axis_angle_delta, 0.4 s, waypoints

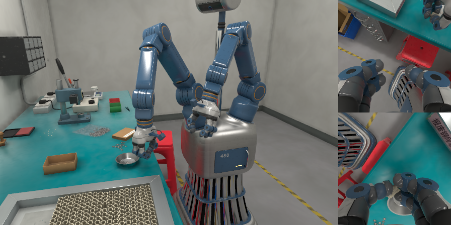R 302 -449 54, 0 0 -100, 60 -80 0, 0, tips 0 -14 107, 15 7 109, -16 10 111. L 338 -248 144, 19 -37 -91, -88 -47 0, 34, tips 0 29 116, 15 -27 117, -15 -27 117. Camera 1087 -560 486, -92 24 -32, 25 97 -1

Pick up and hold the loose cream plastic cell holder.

right position: -3.0 1.6 0.0; rotation: 0.00 0.01 1.00 25.3; thumb: 0.0 0.3 -0.2; index: 0.0 0.0 0.0; middle: 0.2 -0.5 -0.3
left gripper: 3.4; thumb: 0.0 0.0 0.0; index: 0.0 0.0 0.0; middle: 0.0 0.0 0.0
